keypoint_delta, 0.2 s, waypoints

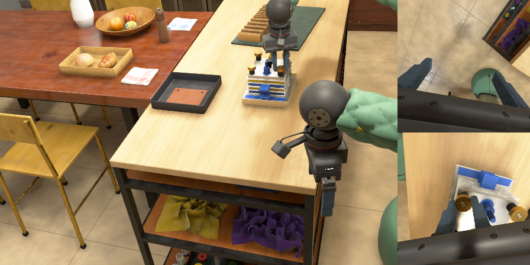R 189 783 1369, 0 100 0, -99 0 -13, 27. L 165 666 648, 0 100 0, 0 0 100, 110. Base. Camera 927, -8 60 80, 99 13 0

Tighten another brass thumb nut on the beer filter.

R500500500512500505488500495 L500500500500500500500500500 B500500500
